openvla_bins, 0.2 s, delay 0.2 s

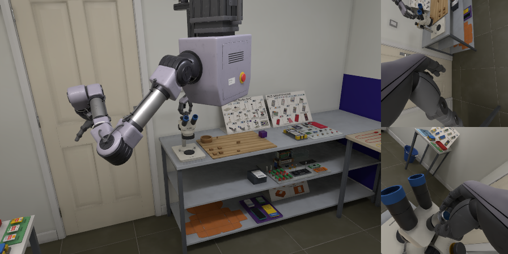R -30 -97 1946, 5 94 33, -89 19 -42, 29, tips 15 25 125, 22 69 125, 5 69 126, -11 40 66, -27 38 59. L -451 46 1234, -38 87 31, -50 9 -86, 96, tips 15 12 123, 26 -106 124, 5 -106 125, -16 -106 122, -40 -102 103. Base. Camera 1639, -5 -94 -33

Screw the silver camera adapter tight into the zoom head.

127 128 128 133 205 155 29 128 129 128 128 126 128 128 127 127 128 128 126 128 128 127 128 128 128 128 128 128 254 128 128 128 128 128 128 128 128 128 128 128 128 128 128 128 128 128 128
